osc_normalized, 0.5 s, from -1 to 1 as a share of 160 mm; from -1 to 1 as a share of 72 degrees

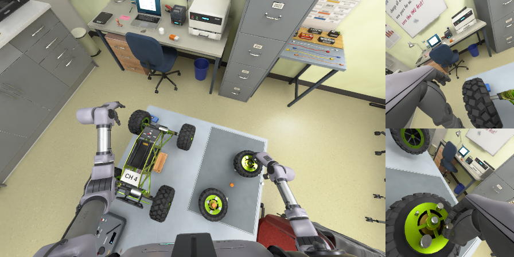R 317 -440 857, -1 1 -100, 95 30 -1, 9, tips 15 36 124, 22 59 125, 5 61 124, -12 43 56, -28 40 51. L 592 424 1073, 0 0 -100, -100 0 0, 96, tips 15 12 123, 26 -105 124, 5 -106 125, -16 -106 122, -40 -102 103. Base. Camera 216 -2 1773, 36 -1 -93, -4 -100 0

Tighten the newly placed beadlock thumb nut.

[0.007, 0.002, 0.003, -0.002, 0.000, -0.530, 1.00, 0.000, 0.000, 0.000, 0.000, 0.000, 0.000, 0.000, 0.000, 0.000, 0.000, 0.000, 0.000, 0.000, 0.000, 0.000, 0.000, 0.000, 0.000, 0.000, 0.000, 0.000, -1.00, 0.000, 0.000, 0.000, 0.000, 0.000, 0.000, 0.000, 0.000, 0.000, 0.000, 0.000, 0.000, 0.000, 0.000, 0.000, 0.000, 0.000, 0.000]
